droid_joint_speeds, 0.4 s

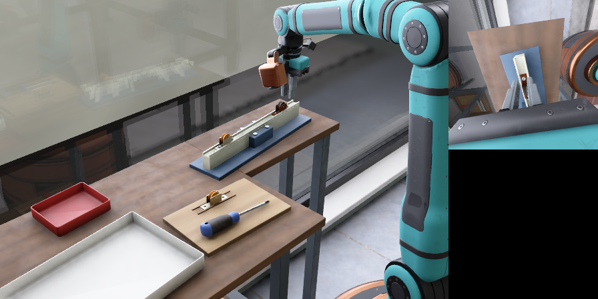R joints 11 4 104 0 72 -114, 676 -117 101, 0 0 -100, -97 -23 0, 17. Camera -470 968 817, 70 -51 -50, -60 -80 -1

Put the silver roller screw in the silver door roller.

[0.00, 0.02, 0.07, 0.00, -0.09, 0.00, 0.85]
